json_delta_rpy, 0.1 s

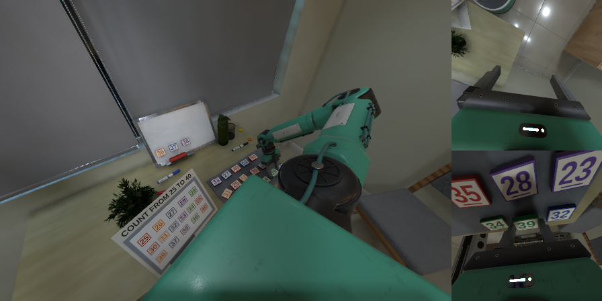R 224 -632 794, -49 10 -87, -20 -98 0, 51. L 504 496 1304, 0 0 -100, 0 100 0, 110. Base. Head -50 45. Camera 106 -63 1482, 45 -54 -71, -77 -64 0

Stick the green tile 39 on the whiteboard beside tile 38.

{"right": {"position": {"x": 14.9, "y": 4.1, "z": 15.9}, "rotation": {"roll": -0.2, "pitch": -2.0, "yaw": -0.4}, "grip": 0.38}}
